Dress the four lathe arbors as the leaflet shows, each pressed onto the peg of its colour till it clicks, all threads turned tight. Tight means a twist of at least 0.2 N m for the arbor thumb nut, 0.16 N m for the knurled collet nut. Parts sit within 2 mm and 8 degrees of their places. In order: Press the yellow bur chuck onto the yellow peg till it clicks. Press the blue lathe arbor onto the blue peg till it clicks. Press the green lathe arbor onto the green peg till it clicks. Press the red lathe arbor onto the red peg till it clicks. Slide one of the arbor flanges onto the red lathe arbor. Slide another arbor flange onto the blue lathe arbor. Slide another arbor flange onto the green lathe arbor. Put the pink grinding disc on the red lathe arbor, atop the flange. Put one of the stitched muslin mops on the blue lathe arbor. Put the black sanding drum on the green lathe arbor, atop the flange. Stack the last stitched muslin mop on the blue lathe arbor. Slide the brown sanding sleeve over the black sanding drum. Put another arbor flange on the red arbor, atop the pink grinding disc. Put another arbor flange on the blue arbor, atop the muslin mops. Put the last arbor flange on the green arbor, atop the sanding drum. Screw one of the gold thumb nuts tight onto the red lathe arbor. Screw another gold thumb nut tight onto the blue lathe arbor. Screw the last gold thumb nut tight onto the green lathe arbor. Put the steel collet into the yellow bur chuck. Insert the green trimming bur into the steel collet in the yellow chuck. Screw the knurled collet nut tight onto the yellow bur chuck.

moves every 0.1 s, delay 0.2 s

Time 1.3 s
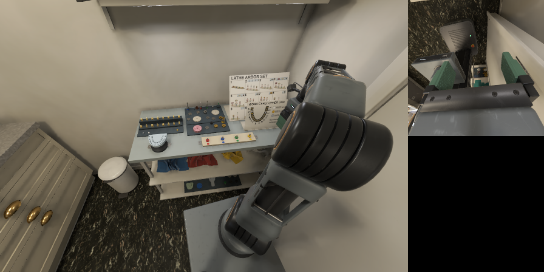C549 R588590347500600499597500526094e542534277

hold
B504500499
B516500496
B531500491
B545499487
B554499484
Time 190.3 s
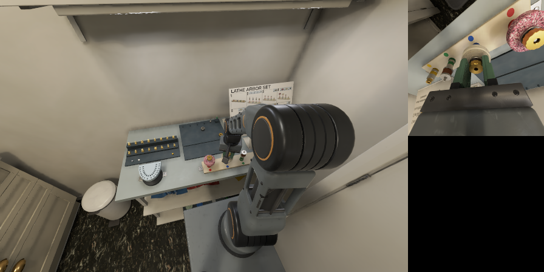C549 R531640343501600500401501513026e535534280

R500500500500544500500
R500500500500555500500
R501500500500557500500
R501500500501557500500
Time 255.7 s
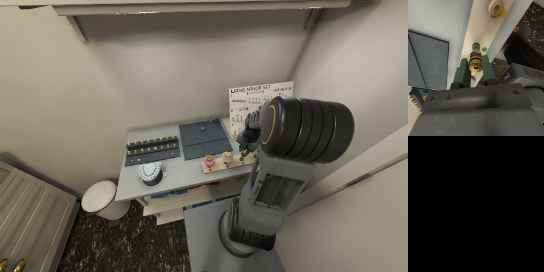C549 R553640349501600500562500421025e540535286

R501500499500545500500
R501500499500535500500
R500500499499520500500
hold
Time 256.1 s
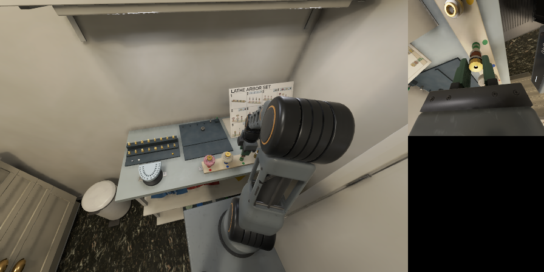C549 R553640349501600500495500400026e540535285

hold
R500500499500513500500
R500500499500524500500
R500500499500518500500
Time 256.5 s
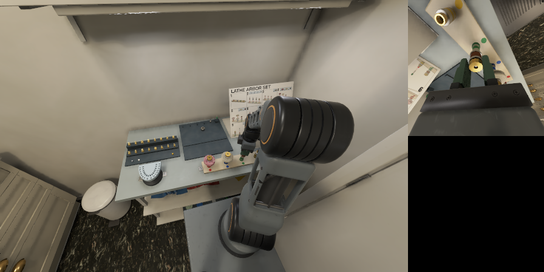C549 R553640349501600500477500403026e540535286

R500500499500507500500
hold
hold
R500500499500519500500
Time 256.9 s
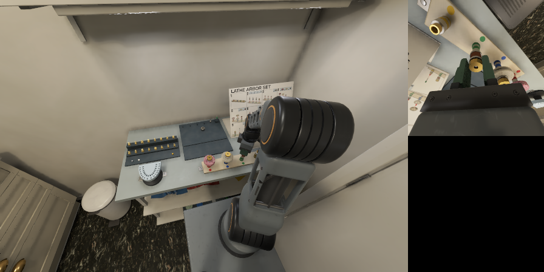C549 R553640349501600500457500410025e540535286

R500500499500538500500
R500500499500546500500
R500500499500546500500
R500500499500546500500
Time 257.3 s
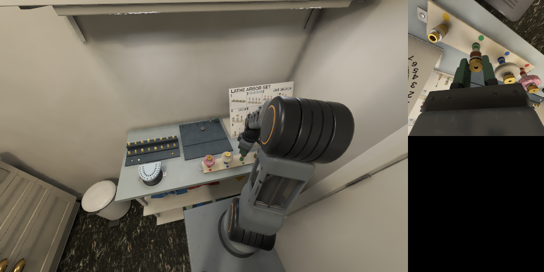C549 R553640349501600500441500419026e540535286

R500500499500543500510
R500500500500527500508
R500500500500511500500
hold
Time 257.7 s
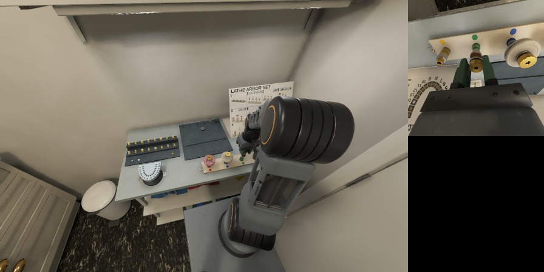C549 R553640348501600500402501480026e540535286

R500500500500496500500
R500500501500477500500
R500500501500457500500
R500500500500446500500
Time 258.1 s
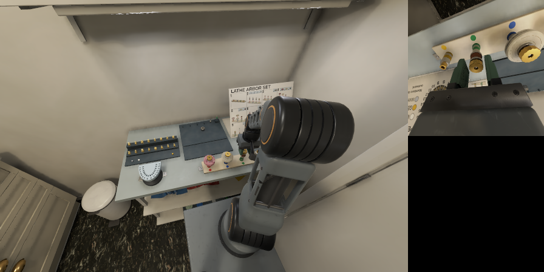C549 R553640348501600500401501489034e540535286

R500500499500445500500
R500500500500445500500
R500500500500445500500
R500500500500445500500
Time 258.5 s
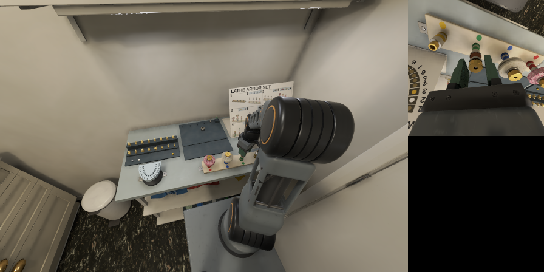C549 R553640348501600500433500425034e540535286

R500500500500444500500
R500500500500445500500
R500500500499447500500
R500499500499463500500
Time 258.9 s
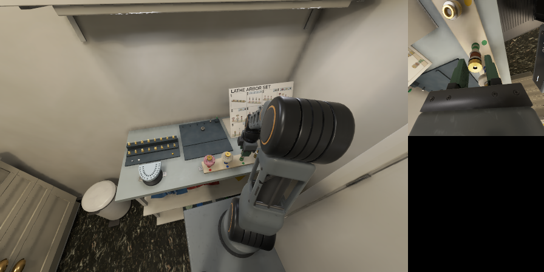C549 R553640348501600500509500400034e540535286

R500500500500480500500
R500500500
R500500500500498500500
hold
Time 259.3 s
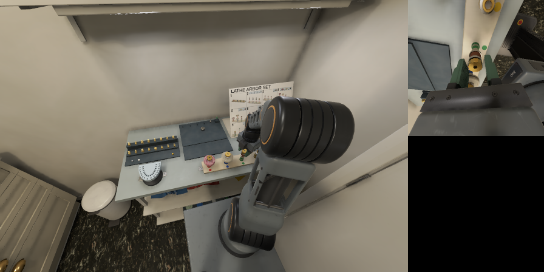C549 R553640348501600500561499420034e540535286

hold
R499486501
R498472504500499500500
R492469515501493499500
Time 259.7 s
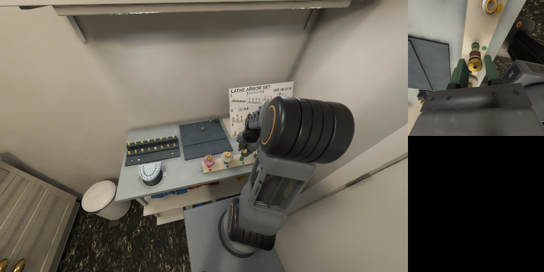C549 R553639348501600500562499422034e540535286

R486476528501488498490
R481491537501484498500
R479505540502482498500
R479513541503482498500
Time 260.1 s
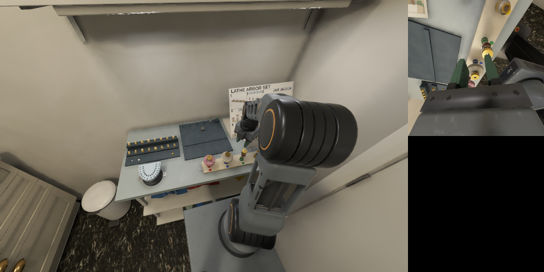C549 R549628355502600501569499428034e538534283

R478514542503482499500
R478514542503482499500
R478514542503482499500
R479514542504482499500
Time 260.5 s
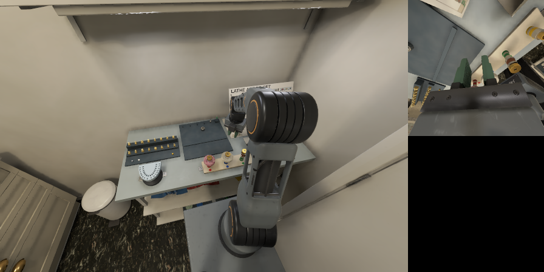C549 R539632374504600505587499451024e536539297

R478514542504482499500
R478514542504482499500
R478514542504482500500
R478514542504482500500
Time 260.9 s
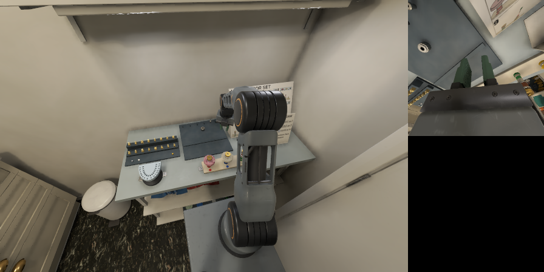C549 R530637390504599510596499472024e533547311

R478514542504481500500
R477514542504481500500
R478514541504482500500
R481514538503484501500
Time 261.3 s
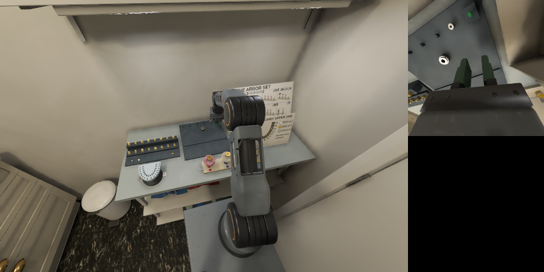C549 R521643407501599515600499499024e529558324

R484514532503486501500
R490510520502492501500
R496506508501497500500
R500502502501499500500
